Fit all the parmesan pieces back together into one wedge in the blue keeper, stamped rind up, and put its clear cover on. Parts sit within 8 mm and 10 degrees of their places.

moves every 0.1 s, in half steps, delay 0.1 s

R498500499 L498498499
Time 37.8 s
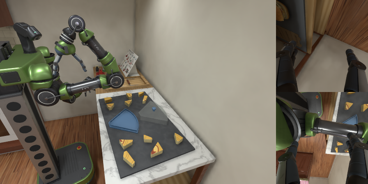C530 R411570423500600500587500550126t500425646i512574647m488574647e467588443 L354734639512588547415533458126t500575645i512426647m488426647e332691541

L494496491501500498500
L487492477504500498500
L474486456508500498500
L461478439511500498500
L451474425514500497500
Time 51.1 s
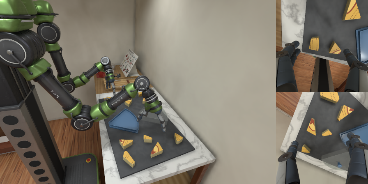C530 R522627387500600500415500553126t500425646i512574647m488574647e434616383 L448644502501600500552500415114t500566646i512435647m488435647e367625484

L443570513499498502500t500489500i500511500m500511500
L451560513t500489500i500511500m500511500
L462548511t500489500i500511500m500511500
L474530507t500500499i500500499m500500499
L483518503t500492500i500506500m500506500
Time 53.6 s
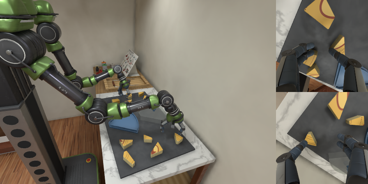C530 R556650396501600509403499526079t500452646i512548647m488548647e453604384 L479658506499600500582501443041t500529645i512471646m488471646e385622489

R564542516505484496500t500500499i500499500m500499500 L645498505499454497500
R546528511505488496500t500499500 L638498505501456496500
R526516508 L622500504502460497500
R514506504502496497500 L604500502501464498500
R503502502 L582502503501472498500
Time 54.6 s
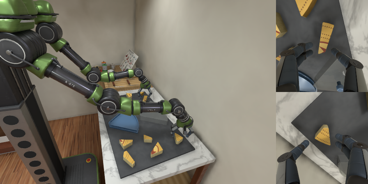C530 R571659399502599513401500514069t500456646i512543647m488543647e467591384 L521659506499600500599501485047t500533645i512468646m488468646e419605492

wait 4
R496496499
hold
hold
hold
L498508499t500496500i500504500m500504500
L498520499t500495500i500505500m500505500
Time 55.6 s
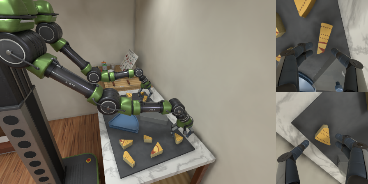C530 R571659399502599513401500514069t500456646i512543647m488543647e467591384 L522659506499600500599501486047t500533645i512469646m488468646e419605492

L498528499499500497500
L497528501t500495500i500505500m500505500
L496524499t500495500i500505500m500505500
L497514501
L497508501500500500500t500495500i500504500m500504500
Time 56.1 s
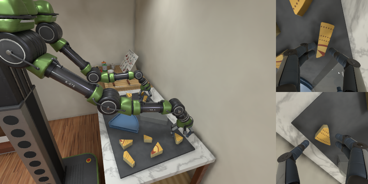C530 R571659399502599513401500514069t500456646i512543647m488543647e467591384 L522664506500600500599500486033t500526645i512476646m488476646e418606492

Lt500495500i500504500m500504500
Li500504500m500504500
Lt500496500i500504500m500504500
Lt500498500i500504500m500505500
Lt500501500i500504500m500499500
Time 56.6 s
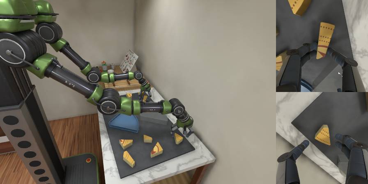C530 R571659399502599513401500514069t500456646i512543647m488543647e467591384 L522665506500600500599500486023t500521646i512481646m488480647e419605492

Lt500498500i500501500m500501500
Lt500494498i500503499m500503499
Lt500489497i500505498m500507498
Lt500489496i500506497m500508497
Li500507498
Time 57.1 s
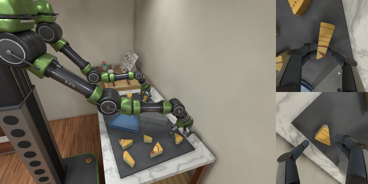C530 R571659399502599513401500514069t500456646i512543647m488543647e467591384 L522665506500600500599500486021t500519645i512482647m488481647e419605492

L497494501m500508498
L496482499i500508498
L493466496
L484448480500506500500
L471436460500512500500
